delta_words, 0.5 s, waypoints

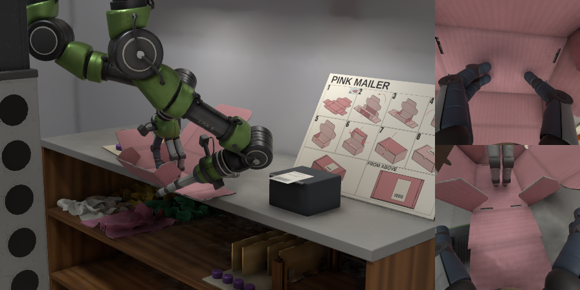R -52 461 1672, -34 49 80, 87 -15 46, 126, tips 0 -103 127, 12 102 128, -12 102 128. L -135 456 1793, 0 100 1, -58 -1 82, 56, tips 0 38 146, 12 -35 146, -12 -36 146. Base. Camera 476, 0 21 98, 100 0 0

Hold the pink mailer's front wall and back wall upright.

R left 28 down 10 away 43 tipnear 1 ccw 6 tipleft 1t500500500i500500500m500500500 L left 3 down 8 away 2 tipaway 1 tipleft 1 open 3t500501500i500494502m500503501 B500500500
